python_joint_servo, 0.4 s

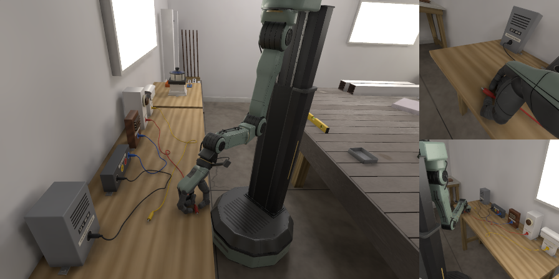R joints -14 6 98 1 -62 29, 622 173 -3, 5 34 -94, 99 -16 0, 12, tips 23 34 128, 23 78 130, 7 53 89, -13 48 79. Torso joints 651. Base. Camera 965 644 627, -56 -67 -49, -78 62 4
arm.servo_j([-0.236, 0.096, 1.707, 0.023, -1.082, 0.510])
arm.gripper.move(0.012)
arm.move_thumb(0.023, 0.034, 0.128)
arm.move_index(0.023, 0.078, 0.130)
arm.move_middle(0.007, 0.053, 0.089)
arm.move_ring(-0.013, 0.048, 0.079)
torso.move(0.651)
base.move(0.000, 0.000, 0.000)

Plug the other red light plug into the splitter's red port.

arm.servo_j([-0.237, 0.095, 1.703, 0.021, -1.078, 0.511])
arm.gripper.move(0.004)
arm.move_thumb(0.022, 0.039, 0.128)
arm.move_index(0.024, 0.071, 0.131)
arm.move_middle(0.008, 0.053, 0.089)
